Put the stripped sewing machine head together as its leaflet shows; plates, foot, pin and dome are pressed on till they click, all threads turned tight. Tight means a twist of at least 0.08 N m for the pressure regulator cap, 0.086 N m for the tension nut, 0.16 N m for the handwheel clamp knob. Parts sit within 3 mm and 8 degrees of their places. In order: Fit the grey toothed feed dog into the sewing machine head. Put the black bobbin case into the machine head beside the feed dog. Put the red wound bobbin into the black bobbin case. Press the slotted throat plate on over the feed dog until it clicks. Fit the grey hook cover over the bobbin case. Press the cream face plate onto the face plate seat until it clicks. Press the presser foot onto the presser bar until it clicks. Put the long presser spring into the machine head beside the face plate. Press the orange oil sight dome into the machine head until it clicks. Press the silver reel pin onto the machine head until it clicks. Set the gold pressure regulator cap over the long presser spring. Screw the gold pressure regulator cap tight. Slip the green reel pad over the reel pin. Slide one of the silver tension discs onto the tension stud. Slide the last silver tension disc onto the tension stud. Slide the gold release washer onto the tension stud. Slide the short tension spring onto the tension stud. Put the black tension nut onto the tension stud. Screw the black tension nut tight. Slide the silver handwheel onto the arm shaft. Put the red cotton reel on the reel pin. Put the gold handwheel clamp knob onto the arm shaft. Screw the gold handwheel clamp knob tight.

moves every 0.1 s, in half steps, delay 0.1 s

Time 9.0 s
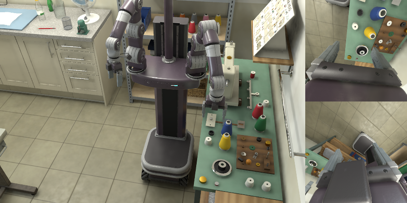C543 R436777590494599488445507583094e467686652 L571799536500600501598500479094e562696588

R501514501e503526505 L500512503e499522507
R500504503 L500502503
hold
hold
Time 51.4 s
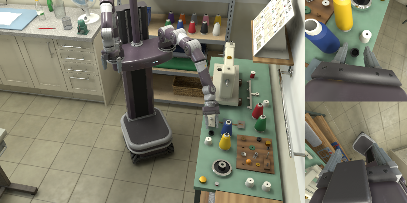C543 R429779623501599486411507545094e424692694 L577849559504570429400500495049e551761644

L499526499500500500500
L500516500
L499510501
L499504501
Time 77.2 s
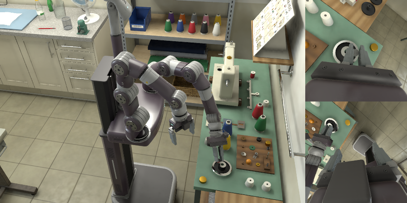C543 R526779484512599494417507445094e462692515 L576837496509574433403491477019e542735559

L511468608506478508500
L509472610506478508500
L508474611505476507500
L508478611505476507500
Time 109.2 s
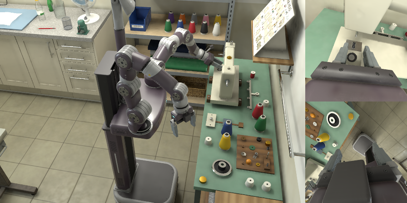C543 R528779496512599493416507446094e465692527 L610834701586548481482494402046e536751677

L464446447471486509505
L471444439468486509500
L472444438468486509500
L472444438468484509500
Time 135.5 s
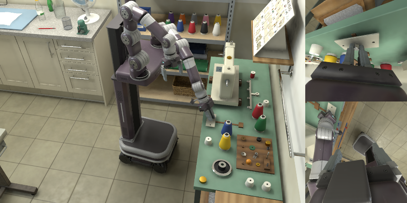C543 R520780601511599492410507458094e462692642 L581854586539584463570499571017e535762657

L499478501
L497474503
L499474501
L500482503
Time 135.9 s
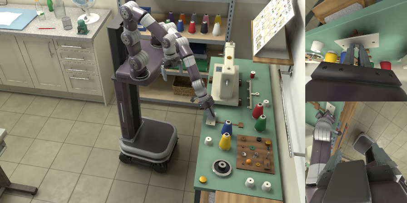C543 R520779601511599492410507458094e462692642 L581849586539584463570500571017e535758657

L500490503
L499494501
hold
L499496501
hold
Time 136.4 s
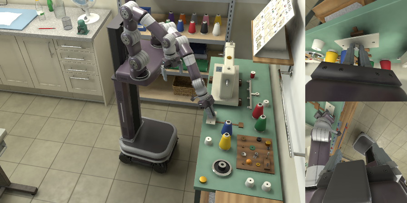C543 R520780601511599492410507458094e462692642 L581848586539584463570499571017e535757657

L500490503499500499500
L504478501494500500500
L508458499487498502500
L517432499480498501500
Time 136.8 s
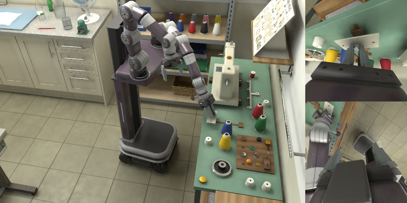C543 R520780601511599492410507458094e462692642 L582844585539583459570503572017e535754659

L523410499475498502500
L524396500468496503500
L526392504466496502500
L526392510466496502500
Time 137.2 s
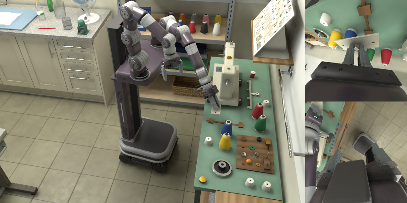C543 R520780601511599492410507458094e462692642 L587826584538574444568518571017e536743664

L526392515466496502500
L527392521466496502500
L529398528466496502500
L529402537466496502500
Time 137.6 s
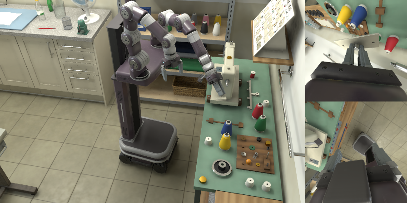C543 R520780601511599492410507458094e462692642 L593802588539558428565537566017e537729674

L533406548467496501500
L535410557470498500500
L537420567470498500500
L536428574473498500500
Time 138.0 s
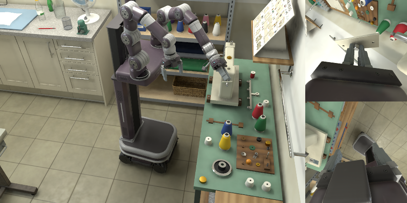C543 R520779601511599492410507458094e462692642 L602781600541538417563554555017e539717688

L536434580475500502500
L535442584477500501500
L535452590479500503500
L535458593482502503500
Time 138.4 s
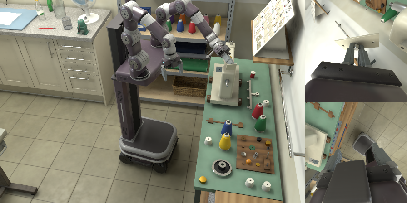C543 R520779602511599492410507458094e462692642 L609768619540523411562564545017e540712700

L534464594482502503500
L533468596483502504500
L530472599485502502500
L527478599485502502500
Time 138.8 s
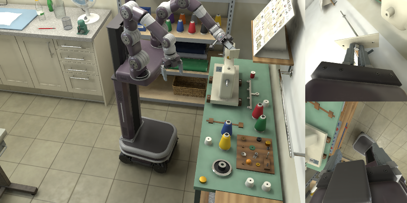C543 R520779602511599492410507458094e462692642 L615762637539514409561570536017e542710709

L527482599486502504500
L529484600487504502500
L527488602487504502500
L527494602488504505500
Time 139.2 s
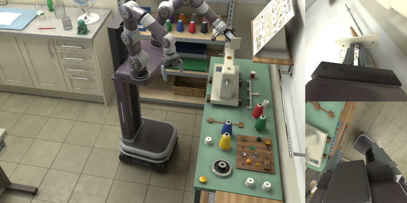C543 R520779602511599492410507458094e462692642 L621758659536505407561575527017e546710719

L526498603488502505500
L525504605488502505500
L523510603489504504500
L523516601489504504500
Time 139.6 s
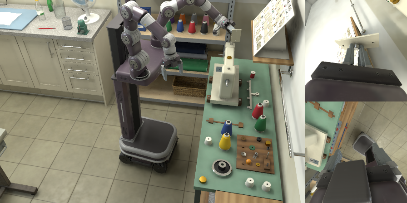C543 R520779602512599492410507458094e462692642 L627758685533497406558580517017e554716733

L523526598488504505500
L521538596488504505500
L522550589486502504500
L520564580485502505500
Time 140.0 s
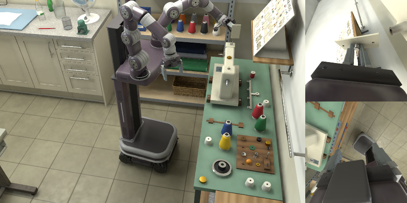C543 R520779602512599492410507458094e462692642 L632766705530489405555583508017e563729745

L516576570486502506500
L513586557488502505500
L510588543488502505500
L506582532489502504500
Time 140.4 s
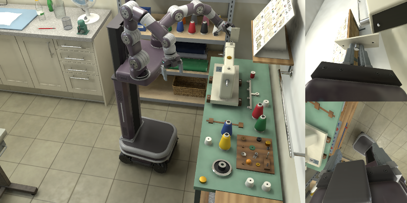C543 R520779602511599492410507458094e462692642 L634781717528481406552585499017e569744752

L504574525490500505500
L501564520492500503500
L499552513495500503500
L498542509496500502500
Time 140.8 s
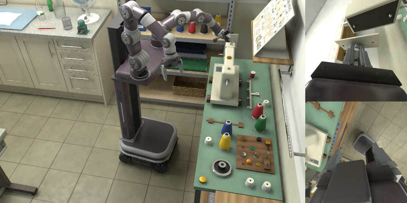C543 R520779602511599492410507458094e462692642 L635798723528475407549587491017e573766757

L498532506496500502500
L497518503
L499508501
L497502500
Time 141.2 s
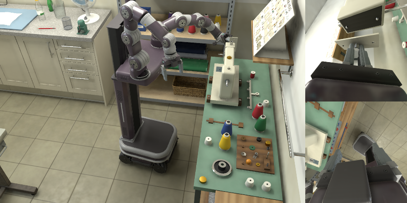C543 R520779602511599492410507458094e462692642 L635803724528473408549587490017e573771757

hold
hold
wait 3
L496496496
hold
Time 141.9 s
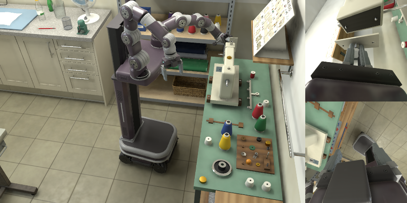C543 R520779602511599492410507458094e462692642 L635803724528474408549587490017e573772757

L496496496
hold
hold
L491500492
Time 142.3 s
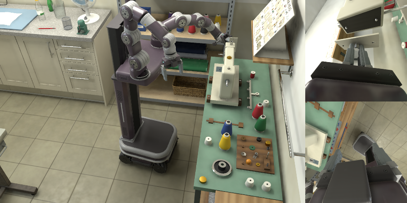C543 R520779602511599492410507458094e462692642 L635803724528474408549587490017e573771757

L485502484
L476504473500498500500
L468508466
L470506468
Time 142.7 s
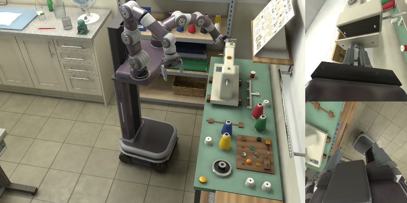C543 R520779602511599492410507458094e462692642 L631805719529474408548587490017e573767755

L476504476499500499500
L485502484
L492500488
hold
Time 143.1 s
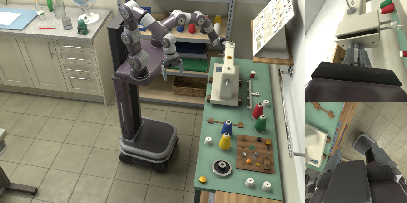C543 R520779602511599492410507458094e462692642 L628806715529473408549587490017e573766754

hold
hold
L496496496
L497496492
L497496492
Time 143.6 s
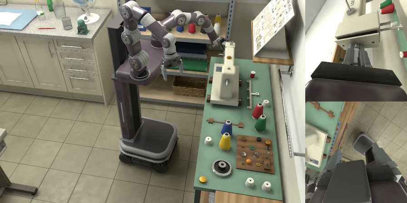C543 R520779602511599492410507458094e462692642 L627806715529473408549587490017e573766753

L495496493
L497496495
hold
L496498499500502500500
